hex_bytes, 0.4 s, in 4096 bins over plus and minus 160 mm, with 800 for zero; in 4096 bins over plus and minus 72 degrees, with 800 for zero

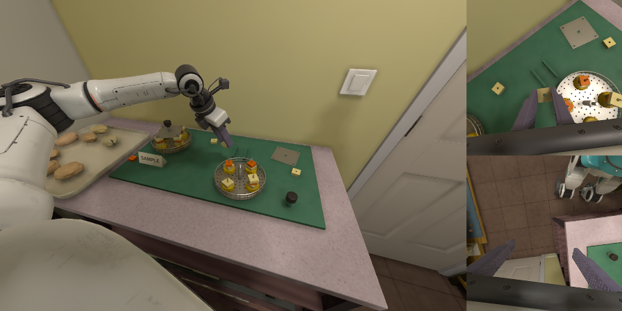R 428 168 39, 0 100 0, -85 0 52, 128. L -27 332 494, 32 90 30, 68 0 -73, 29. Base. Head 32 39. Camera 431, 0 63 78, 100 0 0

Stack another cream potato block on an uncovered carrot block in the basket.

8008008008008008000006A6A4972D8038027F2CE0800800800800800
